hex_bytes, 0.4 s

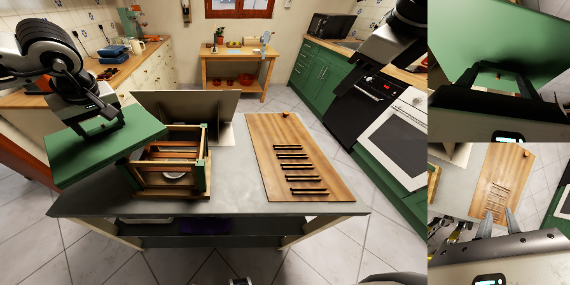R 298 139 316, 7 93 36, 81 -27 53, 28. L -303 253 306, -25 94 23, -70 -1 -71, 80. Base. Head -5 46. Camera 506, 0 71 70, 100 0 0

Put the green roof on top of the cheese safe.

800800800800800800BECA364796919FD847D435E2800800800800800
